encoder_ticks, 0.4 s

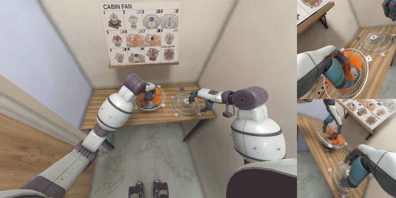R joints 5 30 22 137 53 -88 -17, 469 -343 227, 14 0 -99, 86 50 12, 60, tips 21 18 153, 34 98 154, 9 99 155. L joints 40 15 -38 119 21 -92 18, 582 -53 185, 0 0 -100, -86 51 0, 59, tips 21 -18 153, 34 -98 155, 12 -97 155. Torso joints 539. Base. Head -5 51. Camera 141 -8 731, 62 -6 -78, -9 -100 0
2108,2386,2294,3605,2646,1043,1860,60,21,18,153,34,98,154,9,99,155,2500,2218,1613,3404,2286,998,2256,59,21,-18,153,34,-98,155,12,-97,155,539,0,0,2048,1989,2631

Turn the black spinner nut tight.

2109,2386,2293,3603,2646,1043,1860,60,21,17,154,34,98,154,9,99,155,2499,2251,1649,3395,2321,1012,2232,56,21,-19,153,33,-97,155,8,-94,154,539,0,0,2049,1990,2631
